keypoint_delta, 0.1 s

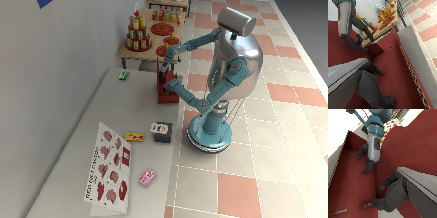R 33 1041 1292, -5 100 8, -61 3 -79, 19, tips 16 21 124, 15 68 126, 7 43 72. L 65 1116 1158, -1 100 0, 47 1 -88, 44, tips 15 -6 124, 15 -87 125, 6 -44 74. Base. Camera 1912, 3 75 66, 100 -4 0

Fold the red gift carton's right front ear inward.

R525478529514499501513501490t500500500i500505499m500500502 L501513499498501504502501496t500495500i499495500m500500500 B500500500
